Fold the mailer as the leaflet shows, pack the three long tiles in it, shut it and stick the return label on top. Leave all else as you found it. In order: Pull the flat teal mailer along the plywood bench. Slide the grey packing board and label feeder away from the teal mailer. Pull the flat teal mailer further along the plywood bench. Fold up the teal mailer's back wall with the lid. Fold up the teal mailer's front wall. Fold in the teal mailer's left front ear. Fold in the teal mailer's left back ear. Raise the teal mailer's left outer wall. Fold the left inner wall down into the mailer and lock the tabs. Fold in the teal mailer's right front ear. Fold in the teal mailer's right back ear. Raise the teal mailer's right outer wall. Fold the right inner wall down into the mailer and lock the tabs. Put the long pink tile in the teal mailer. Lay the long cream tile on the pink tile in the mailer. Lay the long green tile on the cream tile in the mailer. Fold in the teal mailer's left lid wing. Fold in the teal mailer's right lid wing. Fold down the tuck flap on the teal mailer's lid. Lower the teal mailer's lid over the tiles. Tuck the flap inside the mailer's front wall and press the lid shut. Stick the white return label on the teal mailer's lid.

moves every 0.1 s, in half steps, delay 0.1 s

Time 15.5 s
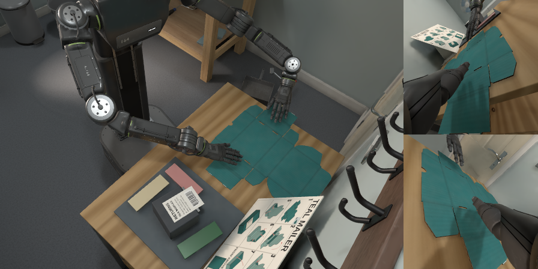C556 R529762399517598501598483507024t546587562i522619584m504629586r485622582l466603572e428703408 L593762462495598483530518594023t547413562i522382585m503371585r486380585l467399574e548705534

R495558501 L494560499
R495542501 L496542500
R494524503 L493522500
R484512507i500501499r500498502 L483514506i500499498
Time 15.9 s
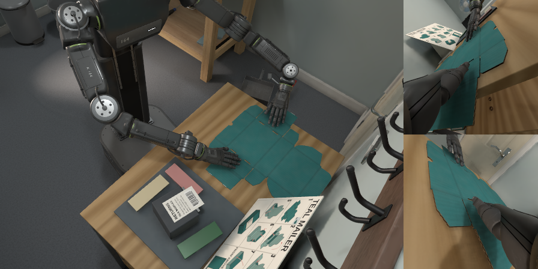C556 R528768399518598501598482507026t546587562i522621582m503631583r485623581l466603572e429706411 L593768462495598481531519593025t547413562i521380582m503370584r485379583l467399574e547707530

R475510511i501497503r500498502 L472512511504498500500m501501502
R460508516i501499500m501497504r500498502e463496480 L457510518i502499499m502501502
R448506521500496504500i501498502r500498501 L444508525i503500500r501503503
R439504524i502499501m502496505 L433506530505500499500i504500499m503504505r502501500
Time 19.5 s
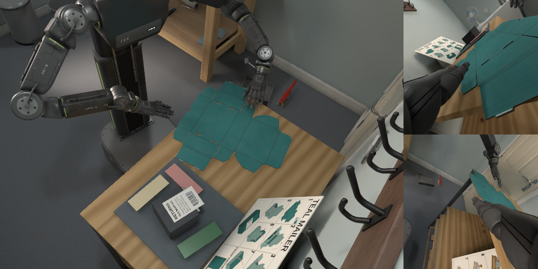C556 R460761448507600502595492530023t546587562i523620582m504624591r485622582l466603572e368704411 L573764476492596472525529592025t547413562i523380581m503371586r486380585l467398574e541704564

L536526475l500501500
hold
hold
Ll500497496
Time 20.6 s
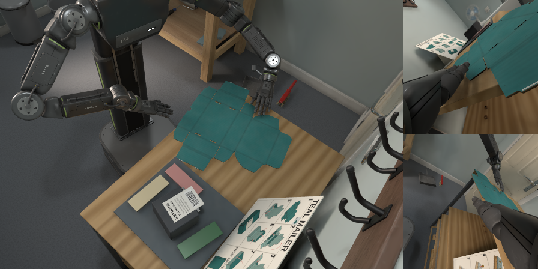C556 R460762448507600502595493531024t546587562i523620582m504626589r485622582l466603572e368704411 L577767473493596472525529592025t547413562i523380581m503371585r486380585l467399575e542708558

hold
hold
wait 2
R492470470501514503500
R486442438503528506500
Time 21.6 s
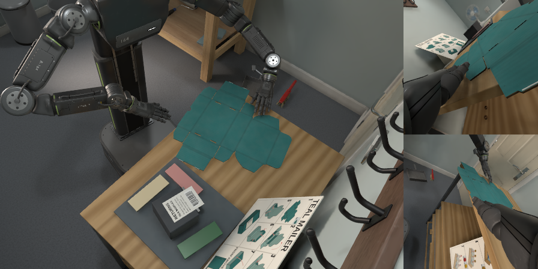C556 R457751434502600503599497512024t546587562i523620582m504626589r485622582l466603572e362693408 L577767473493596472525529592025t547413562i523380581m503371585r486380585l467399575e542708558

R472460367501542510500m500503496
R472476363501540510500
R471486360501538510500
R472490358501538510500
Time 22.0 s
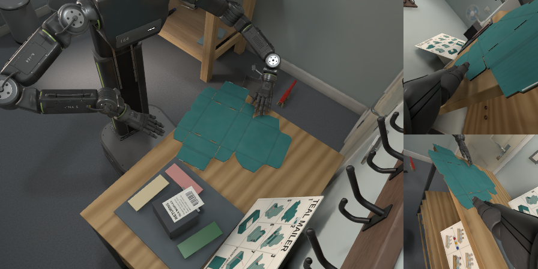C556 R453745414498600504599503489024t546587562i523620582m504626589r485622582l466603572e358685408 L577767473493596472525529592025t547413562i523380581m503371585r486380585l467399575e542708558

R472492358501538510500e500476493
R472492358501538510500m500499500e506480490
R472492358501538510500
R472494358501538510500m500503496
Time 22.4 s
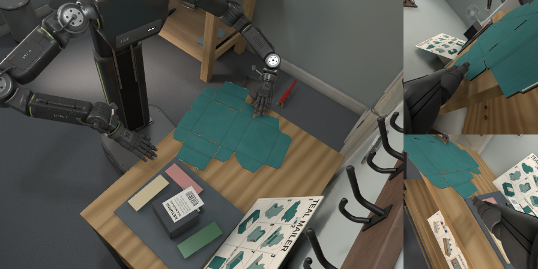C556 R449744392493600507595509470023t546587562i523620582m504625591r485622582l466603572e358682407 L577767473493596472525529592025t547413562i523380581m503371585r486380585l467399575e542708558

R474500359501540510500
R479506359501542510500
R488520363501544510500
R500536370500544512500
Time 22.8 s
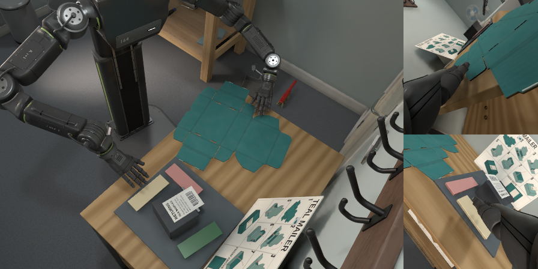C556 R445744370490599510586514450024t546587562i523620582m504626589r485622582l466603572e363683404 L577767473493596472525529592025t547413562i523380581m503371585r486380585l467399575e542708558

R514560385500540512500
R525576403499534509500m500499500
R523572434499522506500m500503497
R516560465
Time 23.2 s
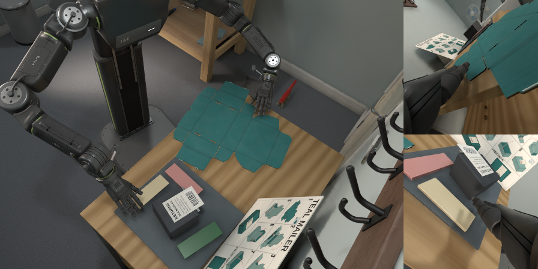C556 R447752352487598514573519434023t546587562i523620582m504625591r485622582l466603572e375690401 L577767473493596472525529592025t547413562i523380581m503371585r486380585l467399575e542708558

R506544490
R503534499497502501500m500500499
R499526502m500500499
R499524502m499500500
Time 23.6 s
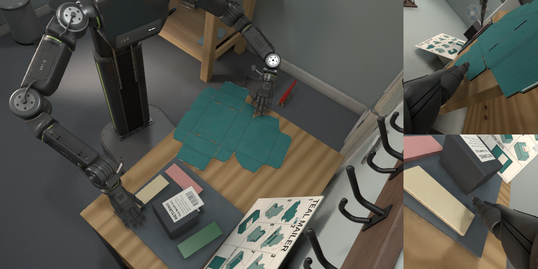C556 R448758349487598513570518431025t546587562i523620582m504629586r485622582l466603572e378692401 L577767473493596472525529592025t547413562i523380581m503371585r486380585l467399575e542708558

R499522502
R500520500m499497503
Rm499497503
Rm498496503
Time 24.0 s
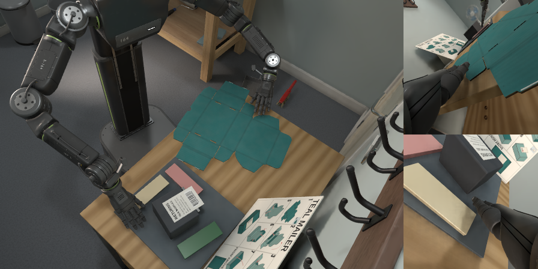C556 R448760349489599511570516430026t546587562i523621582m505632582r485622581l466603572e378693401 L577767473493596472525529592025t547413562i523380581m503371585r486380585l467399575e542708557

Rm498495504
hold
R499514502i500501499m498495504
R499518502m498496503
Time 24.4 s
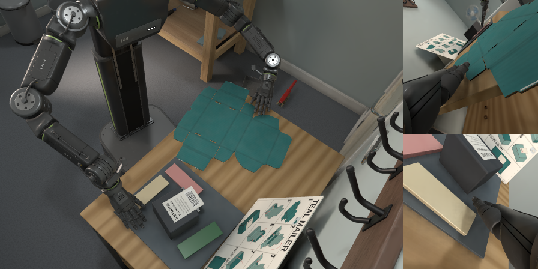C556 R449760349489599511570515431026t546587562i523621581m504632581r485622581l466603572e378693401 L577767473493596472525529592025t547413562i523380581m503371585r486380585l467399575e542708557

R496524502i500501499m498495505r500499501
R491526504i500499500
R484524504i500499501m498494507
R472522504508498507500i500499500m498494508
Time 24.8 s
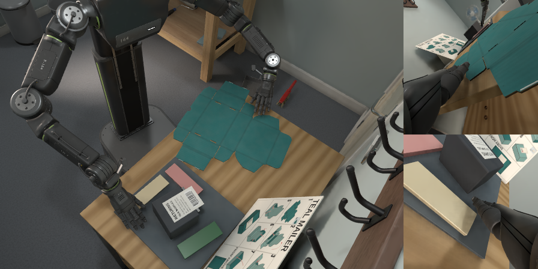C556 R448761349490599510570514431028t546587562i523622579m504632579r485623580l466603572e377694401 L577767474493596472525529592025t547413562i523380581m503371585r486380585l467399575e542708557

R462520505i499497503m498493510r500497504
R450518505509498508500m497492511
R442516507i499497503m495490513
R437516509509500508500i499497504m495489514r498495506
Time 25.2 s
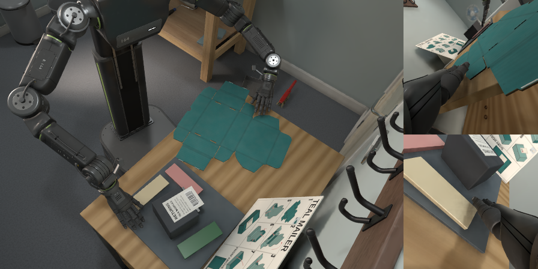C556 R445761349489599509572514432030t546587562i523623577m506635576r487625577l466603572e373692402 L578767474492596472525529592025t547413562i522380581m503371585r486380585l467399575e542708558

R438516510509500508500m495488515
R439516508i499496505r498494507
R447514508508500507500m495486518
R452514506i498495507m495484519r500500499
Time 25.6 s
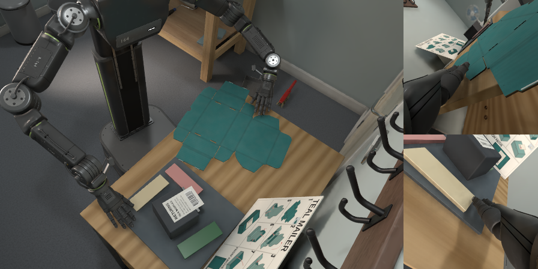C556 R436762350489599510573515433030t546587562i524624576m505636575r485620583l466603572e367690404 L577767473493596472525529592025t547413562i522380581m503371585r486380585l467399575e542708558

R459514506508500507500i498494508r501502498
R471516506m495484519
Ri497493509m498484515
R487514506i497491510m499484515
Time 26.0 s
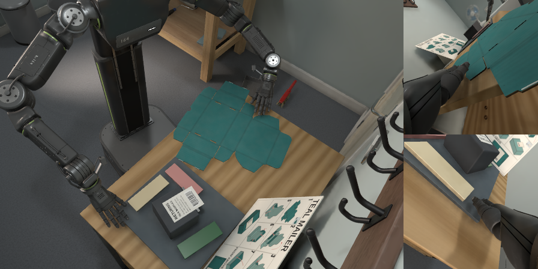C556 R432762350489599510573515433028t546587562i524625576m501630584r485622582l466603572e365689405 L577767473493596472525529592025t547413562i523380581m503371585r486380585l467399575e542708558

Ri496490511
Rm500484514
R490516506i497491510
R490512506i497491510
R490494506i497491510m501486512
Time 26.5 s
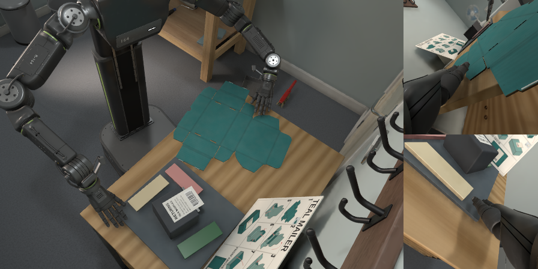C556 R432761350490599510573514433025t546587562i523622579m502628587r485622582l466603572e364689405 L577767473493596472525529592025t547413562i523380581m503371585r486380585l467399575e542708558

R490466506i497490511
R492428505i498490510m501488510
R500394504m501493506e487456495
R521374501501502503500i501502498m501503498e497456489
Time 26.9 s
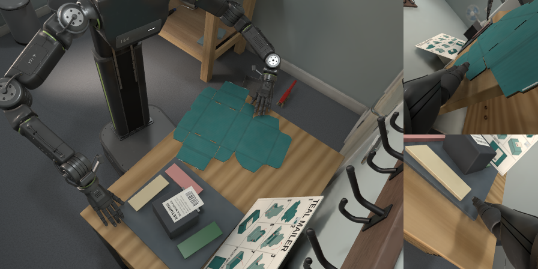C556 R430755350487598512572517433014t546587562i520613589m503615598r485622582l466603572e362685405 L577767473493596472525529592025t547413562i523380581m503371585r486380585l467399575e542708558

R545374499498504499500i502506494m501509492
R579402493495508497500i502507493m501510491
R608432487494512494500i501505495m500508492
R627458482492514493500i501503497m500506494
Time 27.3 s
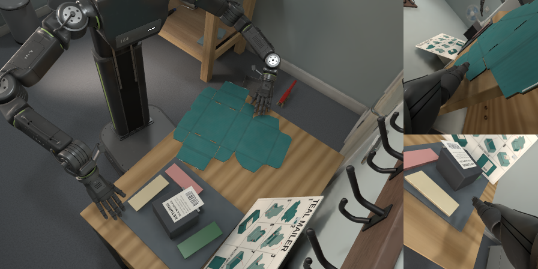C556 R438738350488599511571516431022t546587563i522618584m504624590r485622582l466603572e367682402 L577767473493596472525529592025t547413562i523380581m503371585r486380585l467399575e542708558

R637474481491514492500
R641480481489514491500
R643484482489514491500
R643484482489514491500
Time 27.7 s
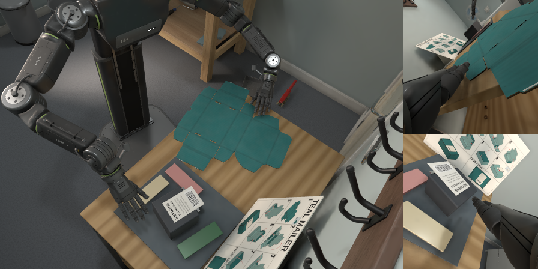C556 R459733346493599508566511425025t546587562i523620582m504628586r485622582l466603572e383686397 L577767473493596472525529592025t547413562i523380581m503371585r486380585l467399575e542708558

R640486483489514491500
R630488484489514491500
R615488487491512492500
R592492490492510493500e593494504
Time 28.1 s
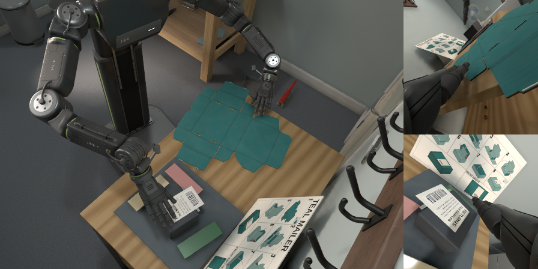C556 R480731343497600504560505420025t546587562i523620582m504629586r485622582l466603572e403688396 L577767473493596472525529592025t547413562i523380581m503371585r486380585l467399575e542708558

R570492492494508494500
R543496495
R522496499497502498500
R507498500
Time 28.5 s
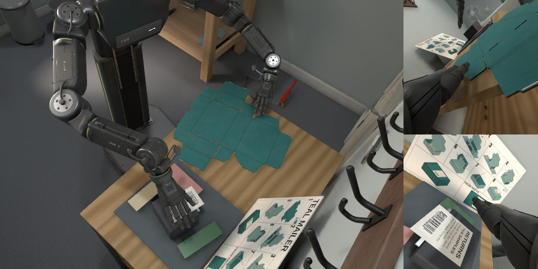C556 R492730342500600501557501418025t546587562i523620582m504629586r485622582l466603572e412686396 L577767473493596472525529592025t547413562i523380581m503371585r486380585l467399575e542708558

hold
hold
hold
Rt504498500
Rt520482508i498497503m500498502r500499501
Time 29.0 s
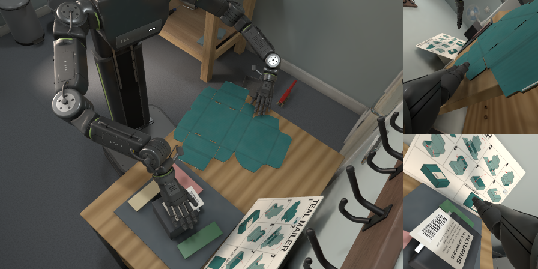C556 R492730341500600500557500418025t547587562i523620582m504629586r485622582l466603572e412686396 L577767473493596472525529592025t547413562i523380581m503371585r486380585l467399575e542708558

Rt525454522i497494506m500495503r501498501l502500500
Rt507426532i496491507m500486505r503493504l504501499
Rt469412526i497493505m500486503r504492504l506502498
Rt446424508m500491500r503495502l506502498
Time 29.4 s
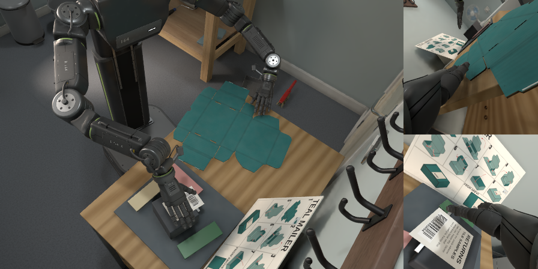C556 R492730341500600500557500418081t561518595i519612589m504615591r488615586l470604571e412686396 L577767473493596472525529592025t547413562i523380581m503371585r486380585l467399575e542708558

Rt453452495m500495500r501496502
Rt475476490m500498500
Rt490490494r500498501
Rt496497496
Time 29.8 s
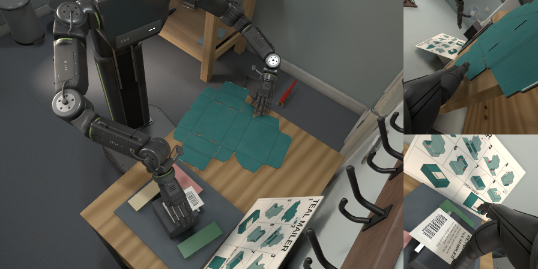C556 R492730341500600500557500418081t515469591i518611589m504611591r489611588l474605570e412686396 L577767473493596472525529592025t547413562i523380581m503371585r486380585l467399575e542708558

R497504501t497499498
R497520501t498500499
R497538501t499500500
R499552502
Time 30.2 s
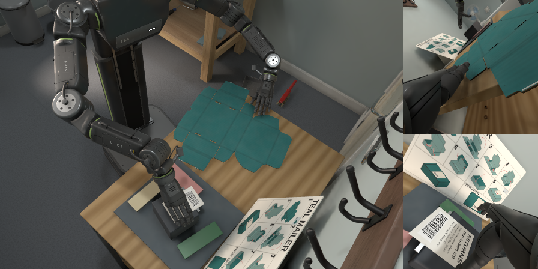C556 R492732341500600500557500418081t512469589i518611589m504611591r489611588l474605570e412687397 L577767473493596472525529592025t547413562i523380581m503371585r486380585l467399575e542708558

R498558503
R498554503
R496548502
R497538501
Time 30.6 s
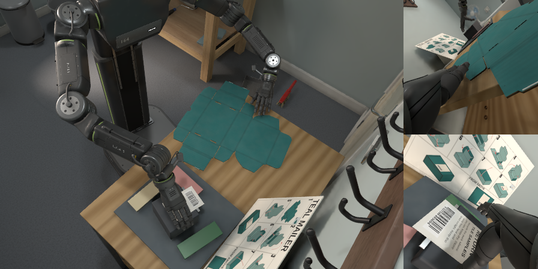C556 R492741341500600500557500418081t512469589i518611589m504611591r489611588l474605570e413691398 L577767473493596472525529592025t547413562i522380581m503371585r486380585l467399575e542708558

R497528501
hold
hold
Rt501500500
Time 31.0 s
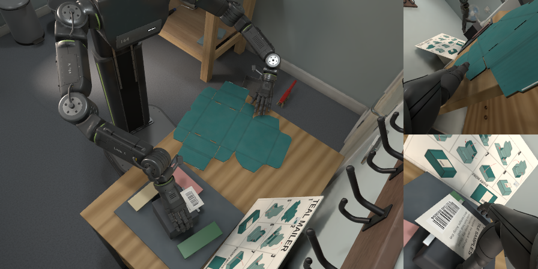C556 R492744341500600501557501418081t512469589i518611589m504611591r489611588l474605570e414692399 L577767473493596472525529592025t547413562i523380581m503371585r486380585l467399575e542708558

Rt501503503i500496503m500496503r500497503l501498503
Rt501509507i500490507m500491507r500491507l502493508
Rt500512509i500487509m500488509r500488509l502491510
Rt501506507i500493506m500494505r500494505l501496504
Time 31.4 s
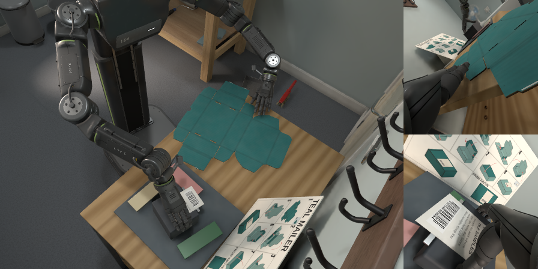C556 R492744341499600501557501418081t512469590i518605594m504604597r489604594l476599576e414692399 L577767473493596472525529592025t547413562i523380581m503371585r486380585l467399575e542708558

Rt501505503i499500499m500502497r500499500
Rr500499500
hold
Rt500504503i500499501r500499500
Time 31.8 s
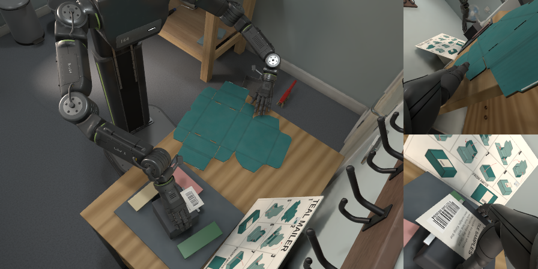C556 R492744342499600501557501418081t512470590i518606593m504606594r489605593l476597579e414692399 L577767473493596472525529592025t547413562i522380581m503371585r486380585l467399575e542708558

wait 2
Rt500503502i500498501r501500500
R497506498i500497501
R494508499
R488508500
R481508500t499503502r500499501
R473508503
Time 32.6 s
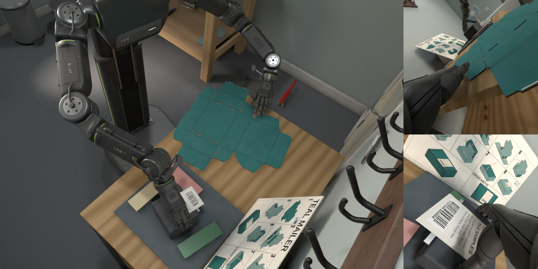C556 R492744342499600501557501418081t513470590i518606592m504606594r490606592l476597579e414692399 L577767473493596472525529592025t547413562i523380581m503371585r486380585l467399575e542708558

R466508503r499498501
R463506504t498502501i499496503r499497502
R466506503i498494504r498496502
Rt499502501i497491506m499496502
